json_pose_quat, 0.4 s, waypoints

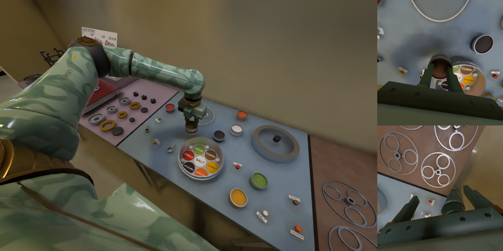R 339 -401 178, -1 0 -100, -82 -58 1, 110. L 487 231 125, 0 1 -100, 0 -100 -1, 32. Base. Camera 128 40 553, 59 34 -73, 50 -87 0
{"right": {"position": [0.339, -0.401, 0.178], "rotation": [0.003, 0.888, -0.461, -0.003], "gripper": 0.110}, "left": {"position": [0.487, 0.231, 0.125], "rotation": [0.007, -1.000, 0.000, 0.001], "gripper": 0.032}, "base": [0.000, 0.000, 0.000]}

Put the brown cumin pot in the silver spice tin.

{"left": {"position": [0.466, 0.146, 0.127], "rotation": [0.006, -1.000, 0.000, 0.002], "gripper": 0.035}}
